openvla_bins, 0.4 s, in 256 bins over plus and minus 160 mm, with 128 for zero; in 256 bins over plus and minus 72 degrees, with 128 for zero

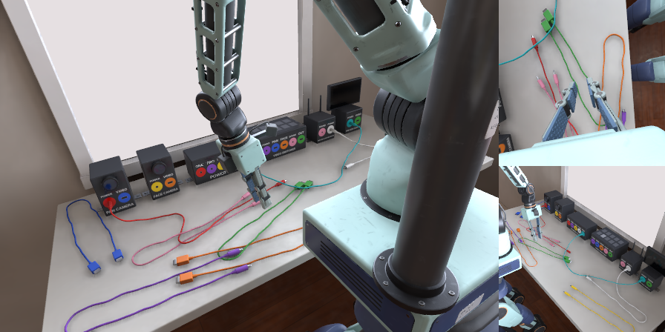R 28 78 729, 31 73 61, 56 37 -74, 26. Base. Camera 1303, -10 -86 -50

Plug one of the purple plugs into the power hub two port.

101 171 82 130 148 139 47 128 128 128
